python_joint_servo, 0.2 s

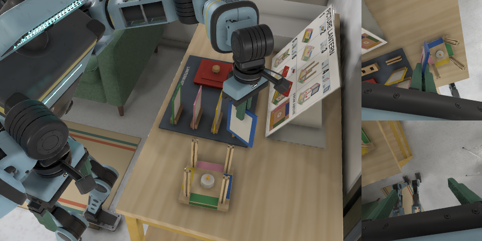R joints 150 59 -89 125 -60 103 -111, 365 -257 291, 0 0 -100, 0 -100 0, 110. L joints 134 21 -88 69 99 -99 23, 605 127 252, 4 -3 -100, -45 -89 0, 3. Torso joints 381. Base. Camera 695 -487 904, -26 61 -75, 92 39 0
right.servo_j([2.624, 1.037, -1.550, 2.176, -1.050, 1.806, -1.935])
right.gripper.move(0.110)
left.servo_j([2.330, 0.365, -1.535, 1.211, 1.735, -1.722, 0.402])
left.gripper.move(0.003)
torso.move(0.381)
base.move(0.000, 0.000, 0.000)

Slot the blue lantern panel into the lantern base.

right.servo_j([2.624, 1.038, -1.550, 2.176, -1.050, 1.806, -1.936])
left.servo_j([2.330, 0.326, -1.518, 1.170, 1.727, -1.735, 0.245])
left.gripper.move(0.000)
